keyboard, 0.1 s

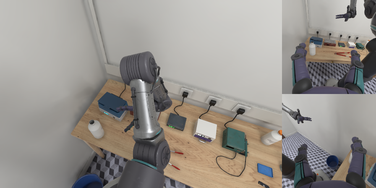R -71 530 261, -91 21 -36, -36 6 93, 83, tips 0 -50 96, 8 49 97, -8 49 97. L -309 567 -38, 42 14 90, 91 -8 -42, 83, tips 0 50 96, 8 -49 97, -8 -49 97. Camera 996, 0 81 58, 100 0 0

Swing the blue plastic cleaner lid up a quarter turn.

R> d1 f9 s2 k2 q1 l4
